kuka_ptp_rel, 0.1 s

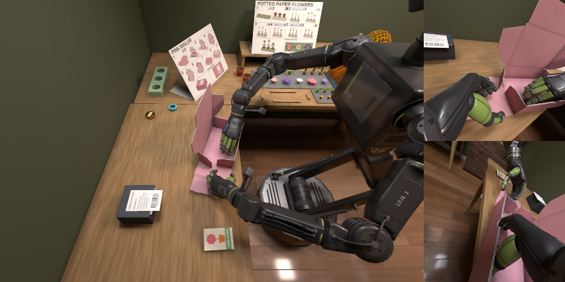R joints 59 31 -77 86 77 -48 -21, 499 -40 795, 2 1 -100, 36 93 2, 96, tips 15 -9 122, 21 106 124, 4 109 124, -12 107 122, -28 103 103. L joints 44 42 -53 74 106 -42 6, 555 147 833, -19 -76 -62, -98 20 6, 51, tips 15 -13 124, 21 -79 125, 4 -80 126, -13 -80 122, -27 -82 109. Torso joints 406. Base. Camera 619 548 1533, -2 -63 -77, -100 0 2

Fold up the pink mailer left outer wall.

R: GRIP(95.4)
L: PTP_REL {A1 2.75, A2 -3.87, A3 0.62, A4 -7.53, A5 1.20, A6 -4.25, A7 -4.33}
L: GRIP(45.9)
L: SET_thumb({thumb_x 0.5, thumb_y -7.6, thumb_z 0.0})
L: SET_index({index_x 0.0, index_y 3.3, index_z 0.0})
L: SET_middle({middle_x 0.0, middle_y 2.8, middle_z 0.0})
